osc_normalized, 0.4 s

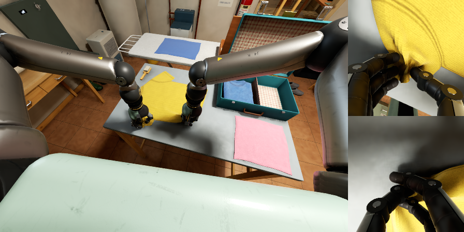R 443 -29 25, 0 0 -100, 13 99 0, 0, tips 0 6 141, 23 -14 139, 0 20 152, -23 -10 141. L 402 218 18, 0 1 -100, 36 -93 -1, 16, tips 0 15 144, 23 -18 146, 0 -18 146, -23 -18 146. Base. Head 8 58. Camera 123 11 576, 52 7 -85, 14 -99 0

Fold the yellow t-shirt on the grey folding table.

[0.000, 0.000, 0.000, 0.000, 0.000, 0.000, 1.00, 0.000, 0.000, 0.000, 0.000, 0.000, 0.000, 0.000, 0.000, 0.000, 0.000, 0.000, 0.000, -0.001, -0.001, -0.005, 0.000, 0.000, 0.000, 1.00, 0.000, -0.019, -0.009, 0.000, 0.020, -0.007, 0.000, 0.021, -0.006, 0.000, 0.022, -0.007, 0.000, 0.000, 0.000, 0.000, 0.000]
